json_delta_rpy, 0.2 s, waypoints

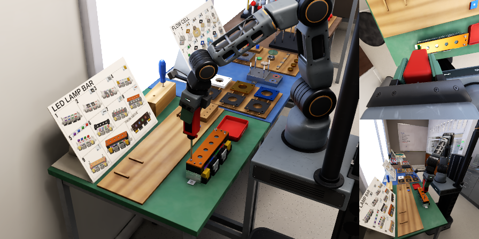R 379 234 260, 21 -1 -98, -4 -100 0, 42. Base. Camera -155 1264 1029, 40 -72 -56, -87 -48 0

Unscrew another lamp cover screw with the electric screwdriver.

{"arm": {"position": {"x": 0.9, "y": 0.6, "z": -7.1}, "grip": 0.34}, "base": {"forward": 0.2, "left": 0.0, "turn_left": 0.0}}
